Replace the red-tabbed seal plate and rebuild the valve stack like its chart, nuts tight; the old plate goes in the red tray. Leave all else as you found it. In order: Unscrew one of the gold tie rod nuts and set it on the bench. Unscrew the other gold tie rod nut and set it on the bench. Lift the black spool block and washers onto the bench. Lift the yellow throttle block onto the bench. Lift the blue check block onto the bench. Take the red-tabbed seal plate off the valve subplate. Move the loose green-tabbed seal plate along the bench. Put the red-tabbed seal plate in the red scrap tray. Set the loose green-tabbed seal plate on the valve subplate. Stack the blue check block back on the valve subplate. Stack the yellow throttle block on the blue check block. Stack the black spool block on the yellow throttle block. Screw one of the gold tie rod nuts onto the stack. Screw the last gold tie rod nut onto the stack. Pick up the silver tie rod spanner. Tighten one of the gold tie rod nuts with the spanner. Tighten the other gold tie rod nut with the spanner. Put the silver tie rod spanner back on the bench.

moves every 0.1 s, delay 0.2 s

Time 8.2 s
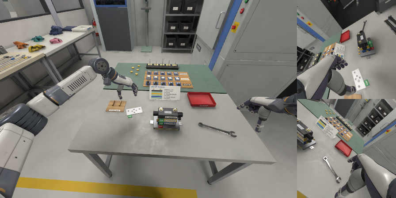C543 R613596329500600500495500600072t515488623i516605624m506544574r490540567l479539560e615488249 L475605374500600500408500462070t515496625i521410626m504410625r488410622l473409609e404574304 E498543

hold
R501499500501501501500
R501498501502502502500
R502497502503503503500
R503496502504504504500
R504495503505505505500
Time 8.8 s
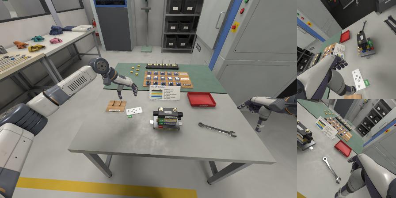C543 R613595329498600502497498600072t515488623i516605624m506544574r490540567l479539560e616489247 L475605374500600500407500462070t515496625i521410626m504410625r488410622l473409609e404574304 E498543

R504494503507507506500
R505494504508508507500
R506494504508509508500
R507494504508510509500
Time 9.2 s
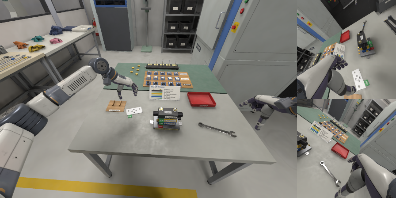C543 R614593331491599511506490599072t515488623i516605624m506544574r490540567l479539560e620493241 L475605374500600500407500462070t515496625i521410626m504410625r488410622l473409609e404574304 E498543

R507494505509511511500e517520479
R507495505509511512500e519525478
R507497505508512512500e519526478
R506499505507512513500
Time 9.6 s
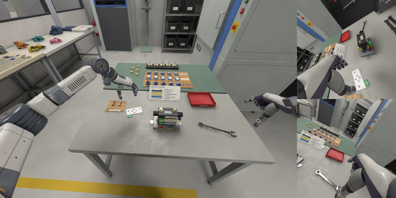C543 R617590333479594525523480595072t515488623i516605624m506544574r490540567l479539560e627501233 L475605374500600500407500462070t515496625i521410626m504410625r488410622l473409609e404574304 E498543

R503501505506512514500e518531484
R501504506506513515500e518534486
R497507506504512516500e517536490
R492509507502510517500e517539493
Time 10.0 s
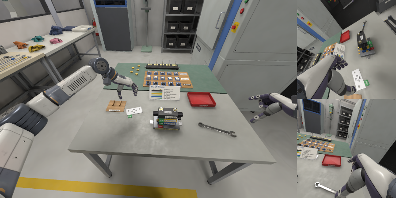C543 R618590336467586539543477587072t515488623i516605624m506544574r490540567l479539560e635514226 L475605374500600500407500462070t515496625i521410626m504410625r488410622l473409609e404574304 E498543

R486511509499508517500e516540498
R479513509497506517500e514540504
R471514510496503518500e513540508
R463513510494500518500e512539513
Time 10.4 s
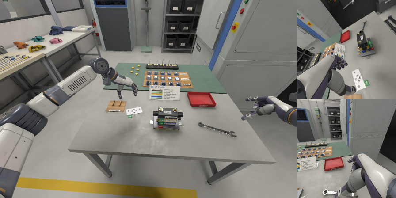C543 R613593340453575546560489579072t515488623i516605624m506544574r490540567l479539560e642530225 L475605374500600500407500462070t515496625i521410626m504410625r488410622l473409609e404574304 E498543

R456512510492497518500e510537520
R450510510490495517500e508534527
R445510510488493517500e506531535
R441510512485492516500e503527546
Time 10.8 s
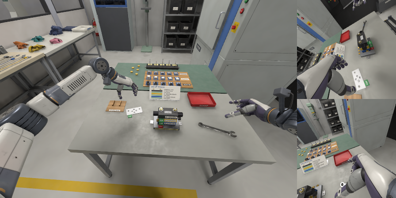C543 R596598343434564538559513580072t515488623i516605624m506544574r490540566l479539560e646546233 L475605374500600500407500462070t515496625i521410626m504410625r488410622l473409609e404574304 E498543

R441511514482492514500e499523555
R445512515479494510500e494516561 Le500501500
R452512516479496505500e489508562
R456510517479498501500e483500565
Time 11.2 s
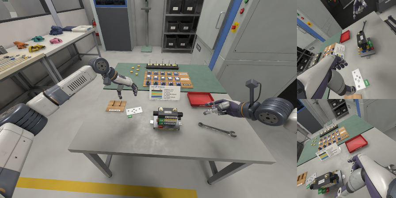C543 R571603347418554516544543579072t515488623i516605624m506544574r490540566l479539560e645556255 L475605374500600500407500462070t515496625i521410626m504410625r488410622l473409609e404574304 E498543

R459510515479500498500e479493563
R464508513481501494500e476489557
R468504511483501491500e472483553 Le500500500
R472502509484502489500e468478549
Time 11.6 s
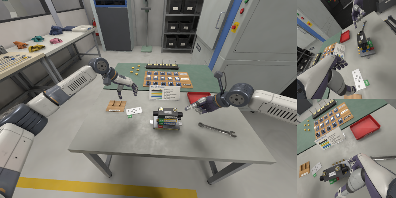C543 R553607353417556497542565563072t515488623i516605624m506544574r490540566l479539560e637554280 L475605374500600500407500462070t515496625i521410626m504410625r488410622l473409609e404574304 E498543

R476498509486503486500e466475544
R480495508488504484500e463471539
R484492507490505483500e462467533
R488489506492506483500e462466527
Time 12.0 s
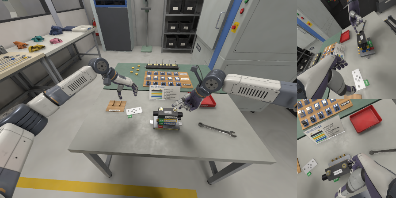C543 R542608356428568486556569546072t515488623i516605624m506544574r490540566l479539560e622544299 L475605374500600500407500462070t515496625i521410626m504410625r488410622l473409609e404574304 E498543

R491486506494507482500e462467522
R494485505496508481500e461468518
R497484504497508481500e462468513
R500483504499509482500e463469509
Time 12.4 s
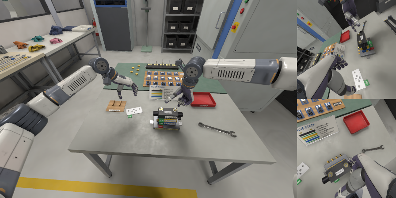C543 R538604359443581484574558534072t515488623i516605624m506544574r490540566l479539560e610533307 L475605374500600500407500462070t515496625i521410626m504410625r488410622l473409609e404574304 E498543

R502482503500510482500e466472506
R504482501501510483500e467475504
R505482500501510484500e470477501
R506482500502509485500e472479499
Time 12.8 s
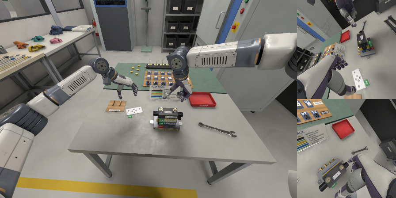C543 R538598360465593488590537522072t515488623i516605624m506544574r490540566l479539560e595520311 L475605374500600500407500462070t515496625i521410626m504410625r488410622l473409609e404574304 E498543

R506483500502509486500e474482498
R506485500503508487500e478485498
R505486499503507489500e481488498
R505488499503506492500e485489497
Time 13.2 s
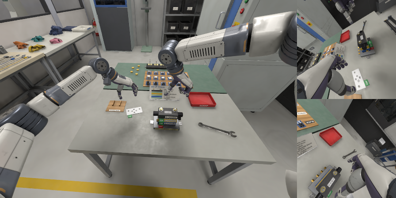C543 R542589361487599495599513508072t515488623i516605624m506544574r490540566l479539560e581510311 L475605374500600500407500462070t515496625i521410626m504410625r488410622l473409609e404574304 E498543

R504490500502505494500
R502493500501503495500
R501497500
R500499500500501499500
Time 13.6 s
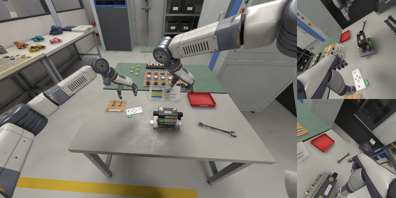C543 R544585361498600500600502500072t515488623i516605624m506544574r490540566l479539560e576506310 L475605374500600500407500462070t515496625i521410626m504410625r488410622l473409609e404574304 E498543

R500500500
hold
hold
R500501500t500506502i500494502
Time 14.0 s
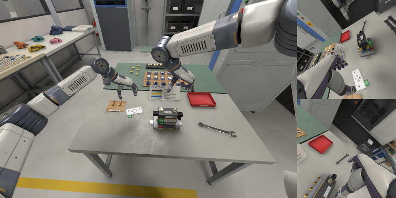C543 R544584361500600500600500499072t515488623i516605624m506544574r490540566l479539560e575506310 L475605374500600500407500462070t515496625i521410626m504410625r488410622l473409609e404574304 E498543

R500502500t500512501i500489501
R500503500i500488501
R500504500t500511499i500489497
R500504500t500509495i500488489
R500504500t500511489i500487483
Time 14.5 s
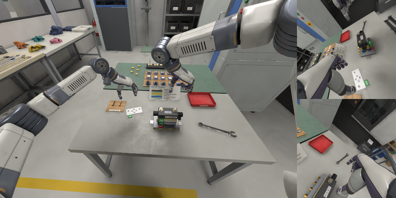C543 R544585361500600500600500499052t515500624i516592625m506544574r490540566l479539560e575507310 L475605374500600500407500462070t515496625i521410626m504410625r488410622l473409609e404574304 E498543

R500504500t501512484i501489486
R500504500t501510486i501490492
R500504500501499500500t501512492i501490498
R500503500t500510497i500494499
